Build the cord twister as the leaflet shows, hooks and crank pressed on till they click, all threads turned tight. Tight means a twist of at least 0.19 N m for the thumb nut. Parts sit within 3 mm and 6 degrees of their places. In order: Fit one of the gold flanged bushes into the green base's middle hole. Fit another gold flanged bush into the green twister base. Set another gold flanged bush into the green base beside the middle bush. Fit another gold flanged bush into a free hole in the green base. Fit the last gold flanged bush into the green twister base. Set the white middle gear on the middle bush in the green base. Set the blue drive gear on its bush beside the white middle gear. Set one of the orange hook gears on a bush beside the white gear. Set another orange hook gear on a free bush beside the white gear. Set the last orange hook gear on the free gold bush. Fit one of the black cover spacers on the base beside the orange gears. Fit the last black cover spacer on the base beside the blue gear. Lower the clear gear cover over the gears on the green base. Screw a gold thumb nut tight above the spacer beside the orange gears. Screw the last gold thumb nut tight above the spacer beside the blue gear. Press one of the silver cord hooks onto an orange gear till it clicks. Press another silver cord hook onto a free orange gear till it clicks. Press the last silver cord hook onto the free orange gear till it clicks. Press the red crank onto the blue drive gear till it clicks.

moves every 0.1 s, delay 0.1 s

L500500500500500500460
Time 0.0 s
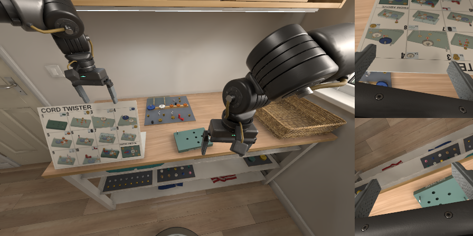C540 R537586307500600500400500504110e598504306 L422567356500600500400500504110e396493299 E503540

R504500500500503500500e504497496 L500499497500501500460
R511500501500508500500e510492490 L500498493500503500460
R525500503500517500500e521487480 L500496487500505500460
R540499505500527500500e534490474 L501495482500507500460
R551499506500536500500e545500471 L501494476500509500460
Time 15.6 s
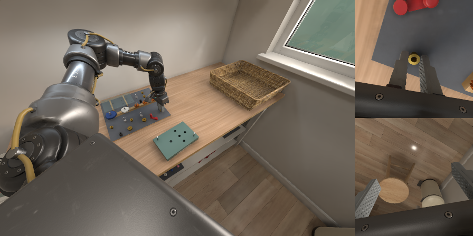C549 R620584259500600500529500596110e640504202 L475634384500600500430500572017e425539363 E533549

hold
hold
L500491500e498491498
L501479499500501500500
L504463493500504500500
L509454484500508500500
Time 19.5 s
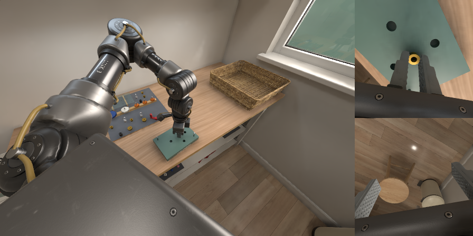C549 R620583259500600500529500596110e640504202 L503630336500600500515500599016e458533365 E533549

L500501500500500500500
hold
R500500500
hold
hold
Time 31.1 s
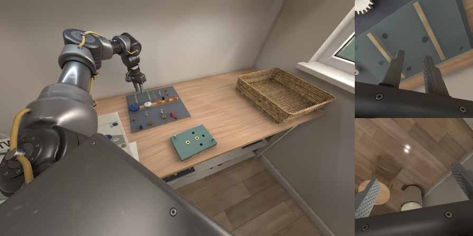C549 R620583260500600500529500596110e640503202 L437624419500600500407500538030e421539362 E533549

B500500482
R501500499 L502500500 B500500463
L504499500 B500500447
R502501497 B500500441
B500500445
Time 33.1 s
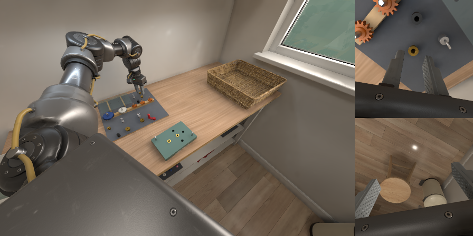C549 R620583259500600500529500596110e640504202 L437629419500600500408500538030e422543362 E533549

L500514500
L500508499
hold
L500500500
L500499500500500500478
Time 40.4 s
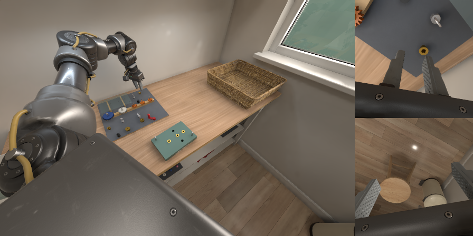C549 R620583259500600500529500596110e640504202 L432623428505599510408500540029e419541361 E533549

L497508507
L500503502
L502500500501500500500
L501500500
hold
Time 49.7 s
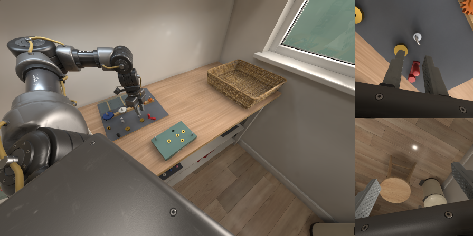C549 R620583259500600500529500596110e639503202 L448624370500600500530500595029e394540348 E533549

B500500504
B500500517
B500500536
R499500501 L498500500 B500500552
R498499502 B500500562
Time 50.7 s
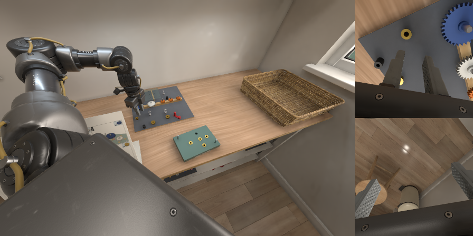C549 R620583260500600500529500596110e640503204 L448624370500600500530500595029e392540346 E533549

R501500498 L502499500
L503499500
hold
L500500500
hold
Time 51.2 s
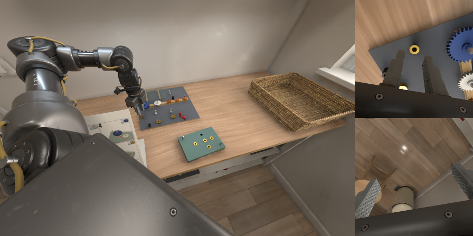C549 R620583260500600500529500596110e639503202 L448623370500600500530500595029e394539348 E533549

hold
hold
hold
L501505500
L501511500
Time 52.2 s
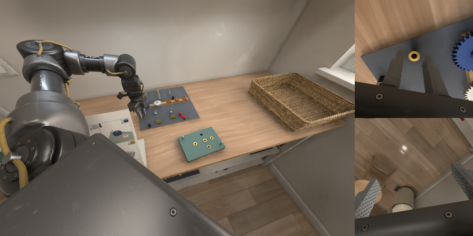C549 R620583259500600500529500596110e640503202 L449632370500600500530500595029e396542350 E533549

hold
L500500500
L500500500500500500479
hold
hold
hold
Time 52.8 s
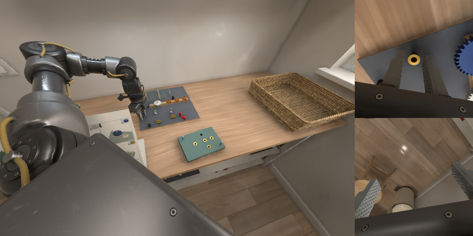C549 R620583260500600500529500596110e640503202 L449634370500600500530500595023e396543350 E533549

hold
hold
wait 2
L500491500
L501481499
L505465497500502500500
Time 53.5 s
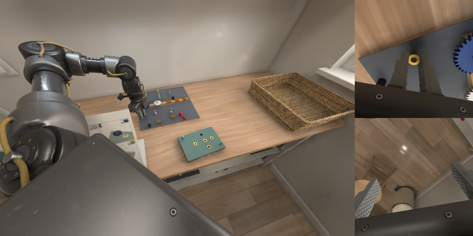C549 R620583259500600500529500596110e640503202 L449632370500600500530500595017e396543350 E533549

L513456494500504500500e507475500
L532464488500510500500e524467509
L550480481500516501500e543469519
L560493476499519501500e555478524
L564498475499520500500e562481522
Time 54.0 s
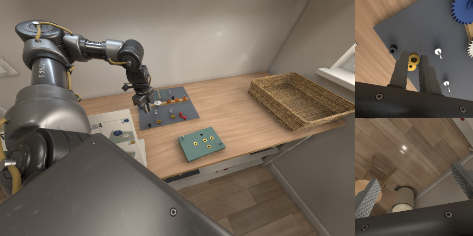C549 R620583260500600500529500596110e640503202 L467616363500600501549499587017e410529355 E533549

L563500474499520499500
L563500474500520499500
L563500474500520499500
L564500475500520500500
L563500475499520500500e569493501
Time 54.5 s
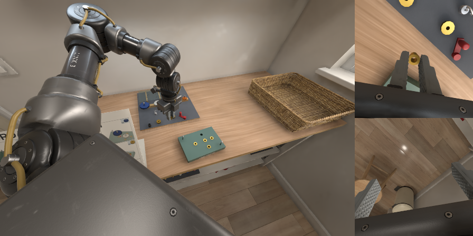C549 R620583260500600500529500596110e640503202 L495616352500600501573500568017e437524362 E533549

L563500475500519499500e568493495
L561501475500519499500e565496491
L559503476500519499500e561501489
L547513481500515500500e552509490
L531524487500510500500e536518495
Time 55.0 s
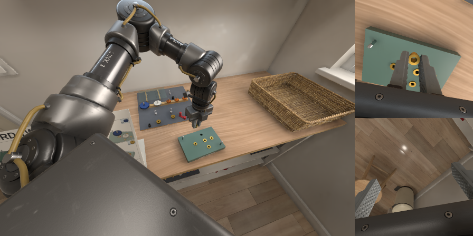C549 R620583260500600500529500596110e639503202 L528618339500600500593500538017e477523358 E533549

L515527494500505499500e520519499
L505522499
L500512501
L499505500
hold
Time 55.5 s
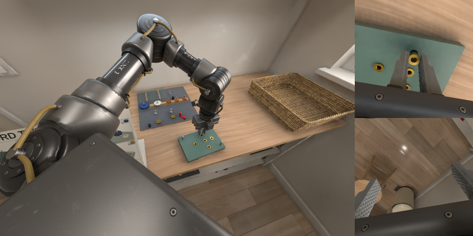C549 R620583259500600500529500596110e640503202 L532628337501600500594499534017e483530358 E533549

hold
hold
L499502500
L499504500
L499505500
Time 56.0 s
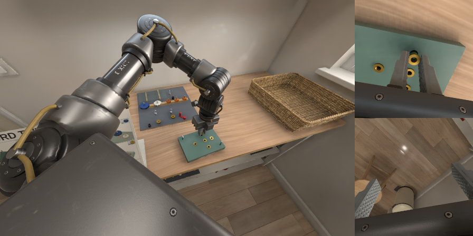C549 R620583260500600500529500596110e640503202 L532628337500600500594499534017e482530358 E533549

L500505500
hold
hold
hold
L500501500
L500502500500500500510
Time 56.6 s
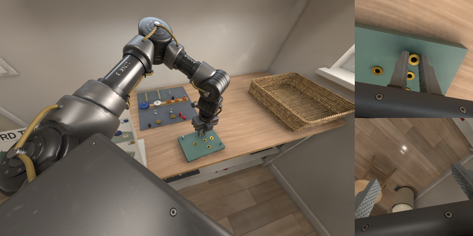C549 R620583260500600500529500596110e640503202 L532630337500600500594499534017e483531359 E533549

L500502500500500500509
hold
hold
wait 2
L499493500
L497486502500499500500
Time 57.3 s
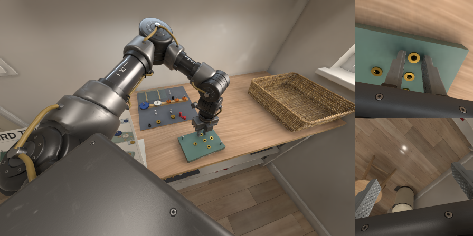C549 R620583260500600500529500596110e640503202 L532630337500600500594499534026e483531359 E533549

L487480512500494500500
L474481524500488500500
L462486536499482500500
L457494541499480500500e448496510
L454497544500479501500e447498508
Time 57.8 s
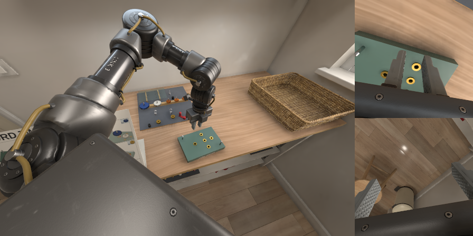C549 R620583260500600500529500596110e640504202 L521622348501600500586499551026e464527363 E533549

L455498543500479501500e450500505
L455497542500478500500e451501502
L454498543500478500500e453503500
L454497544501479500500
L454498544501479501500
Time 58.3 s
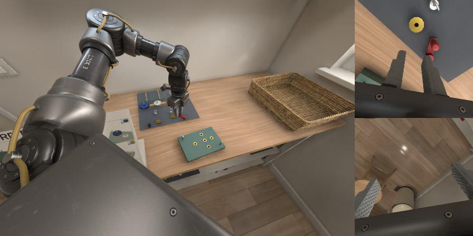C549 R620583260500600500529500596110e639503202 L500621367501600500564500577026e444527364 E533549

L454498543500479501500
L456497542500479500500
L457497540501480500500e475503495
L462498536501482500500e483501496
L471498528500486501500
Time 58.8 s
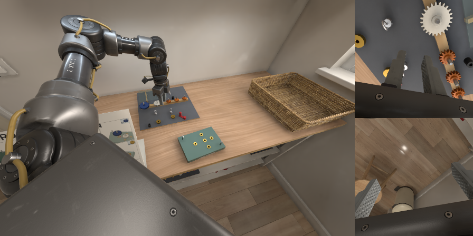C549 R620583260500600500529500596110e640503202 L477620389501600500532500595026e426530361 E533549

L482499518500491501500
L492499508
L498500502501499500500
L500499500
hold
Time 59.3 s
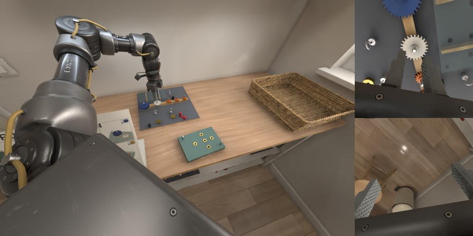C549 R620583259500600500529500596110e639503202 L468619398500600500518500598026e423531361 E533549

L500500500
L500505500
L500513500
L500519501
L501520501
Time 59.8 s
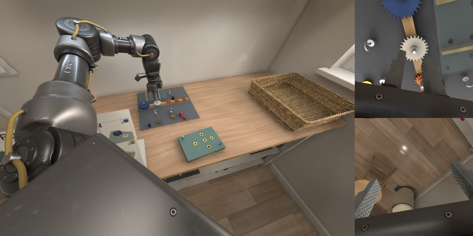C549 R620583260500600500529500596110e639503202 L468623398500600500518500598026e423533362 E533549

L500516500
hold
L500501500500499500500
hold
L500500500500500500474
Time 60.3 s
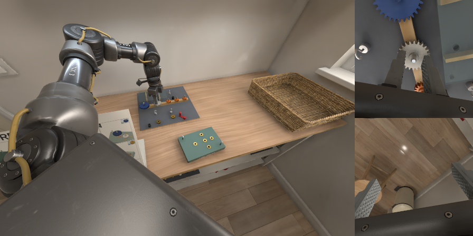C549 R620583260500600500529500596110e640503202 L468628398500600500517500598026e424536362 E533549

hold
hold
hold
hold
hold
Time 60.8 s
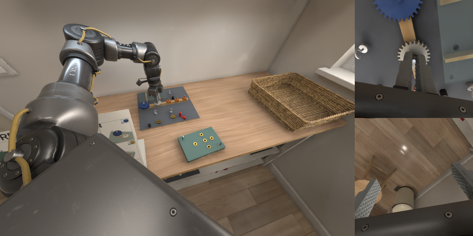C549 R620583260500600500529500596110e640503202 L468628398500600500518500598006e424536362 E533549

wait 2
L500492499
L501482499
L503466497500501500500
L507456492500504500500
L521463478500511500500e505475495
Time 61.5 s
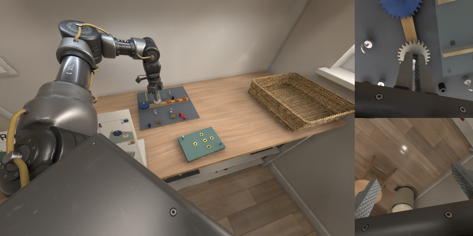C549 R620583259500600500529500596110e640503202 L468621397500600500518500598006e423532361 E533549

L535478464500518501500
L543491456500522501500
L545497454499523500500
L545500454499523500500
L545501453499523500500e535491503
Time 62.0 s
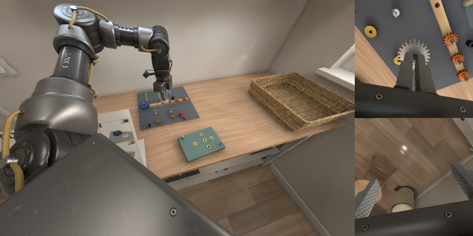C549 R620583260500600500529500596110e639503202 L487610378500600501549500587006e433523361 E533549

L545501453499524500500e540491502
L545500453499524499500e543492500
L545500453499523499500e546493498
L545500453499523500500e550493496
L545500453500523500500e553494493
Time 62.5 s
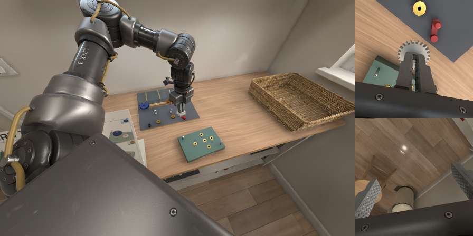C549 R620583260500600500529500596110e639503202 L508610357500600500578500563006e451520361 E533549

L545500453500523500500e554496490
L544502454500523500500e553496487
L541505458499521500500e551500485
L531515467499516499500e542508488
L519525479500510499500
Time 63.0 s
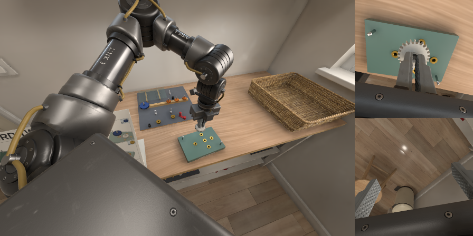C549 R620583260500600500529500596110e639503202 L532612332499600500597501524006e483519354 E533549

L508526492500505499500
L502521498
L500512500
hold
hold
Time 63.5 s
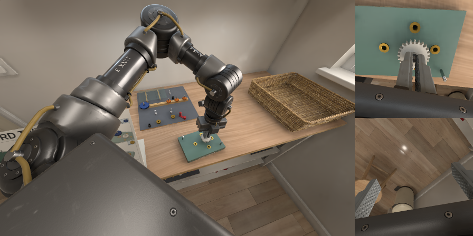C549 R620583259500600500529500596110e640503202 L536622328500600500598500518006e488525354 E533549

hold
hold
L499503501500499500500
L499506500500498500500
L500508500
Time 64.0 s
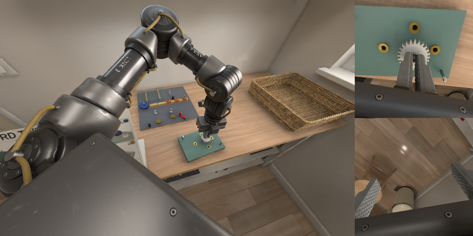C549 R620583260500600500529500596110e640503202 L535622328500600500598500518006e488525355 E533549

L500507500500499500500
L500507500
L500507500
L500505500
hold
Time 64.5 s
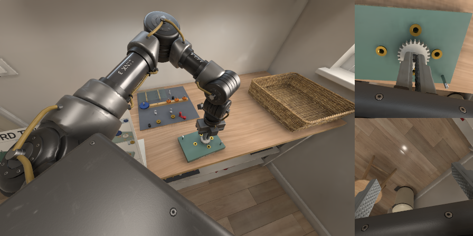C549 R620583260500600500529500596110e639503202 L535626328500600500598500520006e488528355 E533549

hold
L500500500500500500513
hold
hold
hold
hold
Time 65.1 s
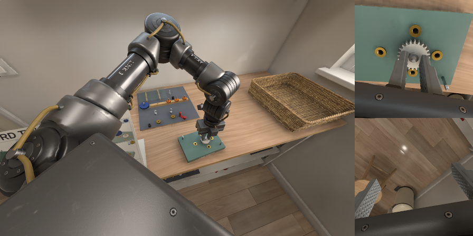C549 R620583260500600500529500596110e639503202 L535627328500600500598500520019e489529355 E533549

hold
L500492499
L499482500
L494467504500498500500
L485460511500494500505
L469471522500488500500e459478507
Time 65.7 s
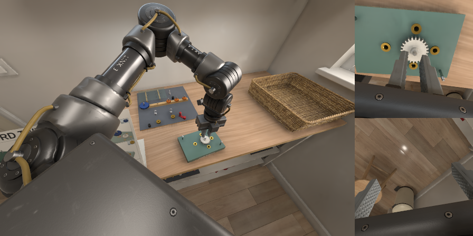C549 R620583260500600500529500596110e639503202 L533615330500600500597500523019e483521355 E533549

L454488533500483500500e447491513
L447499538499480501500e441501515
L446500539499479500500e438504512
L447500539500479500500
L447499538501479500500
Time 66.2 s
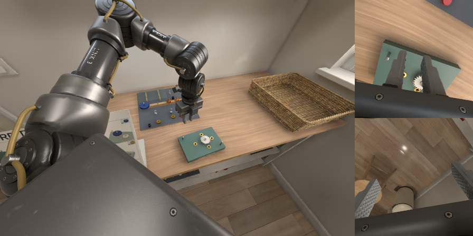C549 R620583259500600500529500596110e640503201 L511612346501600499586500551024e459519360 E533549

L446500538500479501500
L447500538500479501500
L447501539500479501500e447508493
L447500539501480500500e451508490
L447500539501480500500e454510489
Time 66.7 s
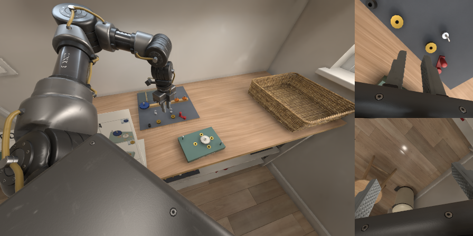C549 R620583259500600500529500596110e640503202 L481612368500600500558500581024e423525359 E533549

L446499539501479500500e459510488
L446500539500479501500e464509488
L448501538500480501500e473509490
L454505535500482501500
L461510529501485501500
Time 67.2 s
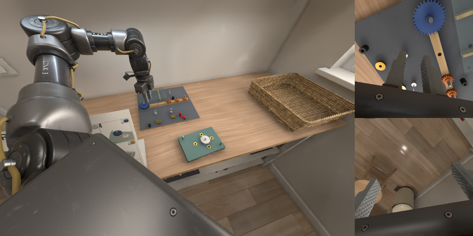C549 R620583260500600500529500596110e640503202 L456613385500600499529501596024e408529354 E533549

L476515518501490500500
L490517508
L499512502
hold
hold
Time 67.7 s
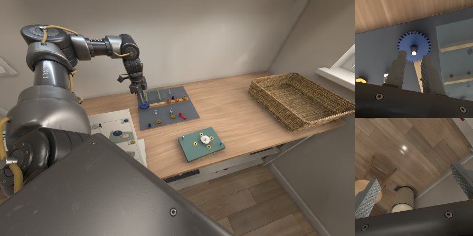C549 R620583259500600500529500596110e640503202 L447619392500600500518500598024e404534353 E533549

hold
hold
L500508500
L501516500
L500521500
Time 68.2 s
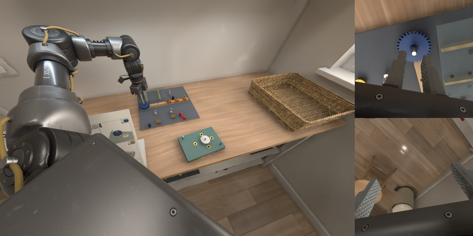C549 R620583260500600500529500596110e640503202 L448622392500600500518500598024e404535354 E533549

L500519500
L500513500
hold
L500500500
L500499500500500500476
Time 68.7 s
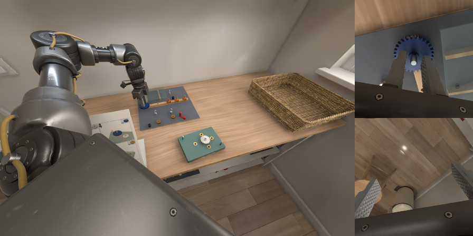C549 R620583260500600500529500596110e640503202 L448628392500600500518500598024e405538355 E533549

hold
hold
hold
hold
hold
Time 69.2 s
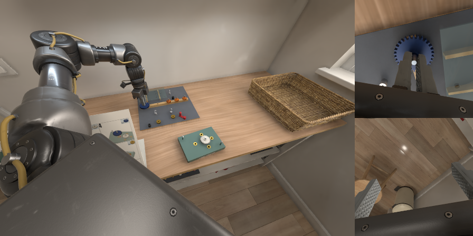C549 R620583260500600500529500596110e640503202 L448628392500600500518500598008e405538355 E533549

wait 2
L499492499
L500482499e500490498
L504467497500502500500e500482496
L510459491500505501500
L525470477500514501500
L539487464500522500500
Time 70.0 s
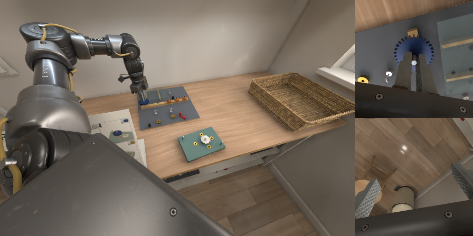C549 R620583260500600500529500596110e640503202 L450614390500600500523500597008e405530353 E533549

L547498457500527500500
L549500456499528500500e527488510
L549500456499527500500e534486511
L549500455499527499500e539488511
L549501454499528499500e543490511
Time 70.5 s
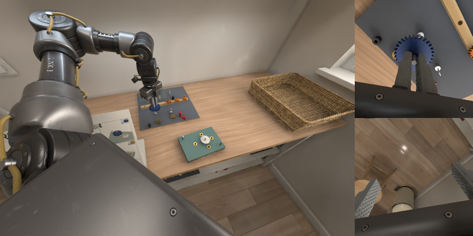C549 R620583260500600500529500596110e640503202 L474613368499600501564500577008e420525358 E533549

L549500455499528499500e551489509
L549501455499528500500e555489508
L550500455499528500500e561490505
L550500454500528500500e565491501
L549500454500527499500e565492496
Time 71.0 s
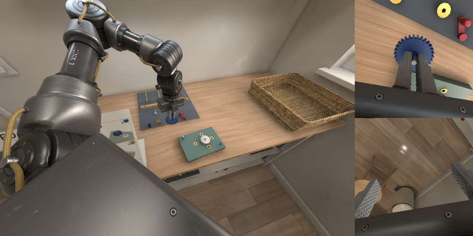C549 R620583259500600500529500596110e640503202 L496613348499600500591500542008e442520361 E533549

L548500455499527499500e565495491
L546501457499526500500e563496488
L537509466499521500500e553504489
L527516475500515499500
L514520487500508499500
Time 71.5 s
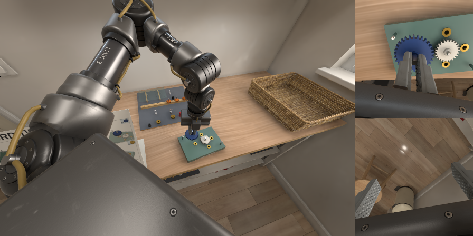C549 R620583260500600500529500596110e639503202 L519614327499600500600501498008e474518357 E533549

L504519496
L499512501
hold
L500500500
hold
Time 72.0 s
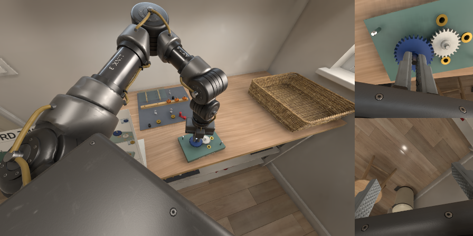C549 R620583259500600500529500596110e640503202 L523622323500600500600500491008e481524357 E533549

hold
L500503500
L499506500500499500500
L499507500
L500507500
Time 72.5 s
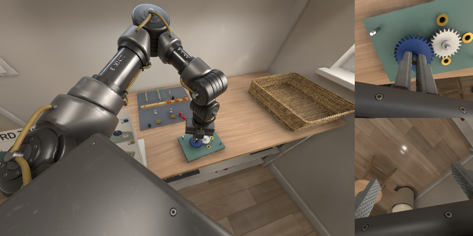C549 R620583260500600500529500596110e640503202 L523623323500600500600500492008e482525357 E533549

L500507500
L500507500
L500505500
hold
hold
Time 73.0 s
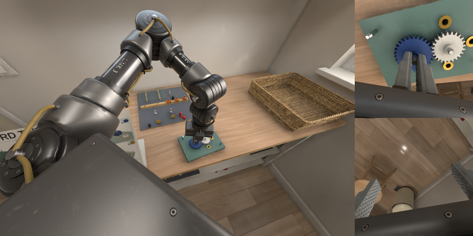C549 R620583260500600500529500596110e639503202 L523626323500600500600500492008e482528358 E533549

L500500500500500500511
hold
hold
hold
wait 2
L499492500
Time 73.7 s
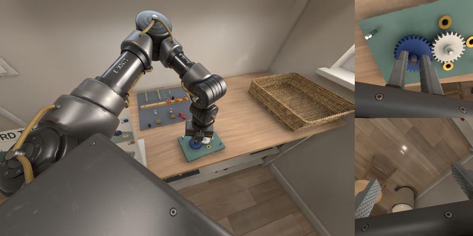C549 R620583260500600500529500596110e640503202 L523627323500600500600500492019e482528358 E533549

L499482500
L498467504500498500500
L495459510500495500504e478467496
L487468528500488500500e464476502
L479485545499480500500e454493509
